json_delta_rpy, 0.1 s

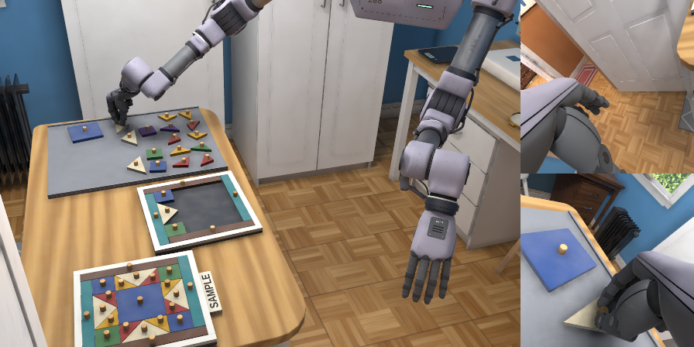R 195 -811 36, 0 0 -100, -34 -94 0, 5, tips 15 36 124, 21 57 126, 5 56 125, -11 40 62, -27 37 57. L 594 186 104, 0 0 -100, -100 0 0, 96, tips 15 12 123, 26 -105 124, 5 -106 125, -16 -106 122, -40 -102 103. Base. Camera 1466 193 894, -77 -31 -56, -38 92 1

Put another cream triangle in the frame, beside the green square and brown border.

{"right": {"position": {"x": -0.1, "y": 0.2, "z": 11.8}, "grip": 0.00}}
